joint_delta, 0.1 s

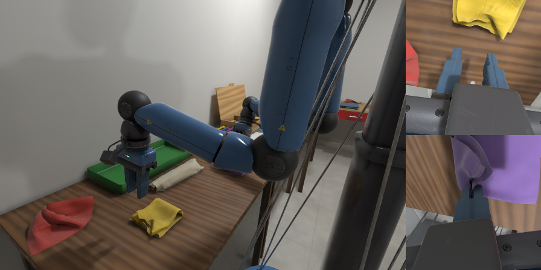R joints 20 -14 110 25 -105 -15, 331 -210 87, 0 44 -90, 0 -90 -44, 3. L joints 16 -5 114 1 -106 -106, 397 304 132, 5 0 -100, -100 -1 -5, 30. Torso joints 765. Base. Camera -2 626 456, 50 -80 -32, -84 -54 4

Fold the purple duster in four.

R552517451524495447501 B500500500
